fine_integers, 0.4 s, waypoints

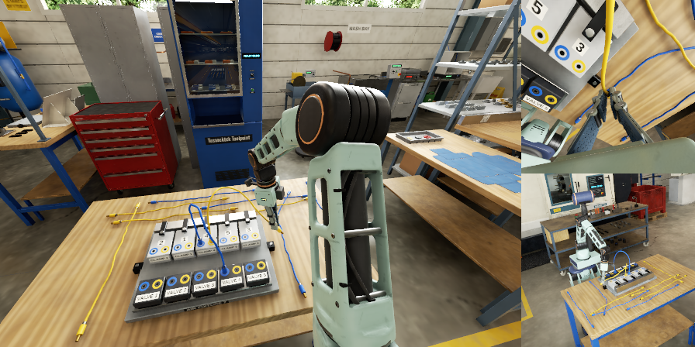R 502 -38 106, -8 -16 -98, 86 -52 1, 9. Base. Head -12 33. Camera 7 117 670, 82 -17 -55, -20 -98 0
50217,-3799,10583,26427,14862,-2348,866,0,0,0,-2020,5840

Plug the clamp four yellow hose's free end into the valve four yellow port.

46429,772,13676,25159,20145,1822,0,-8,-24,0,-2019,5840
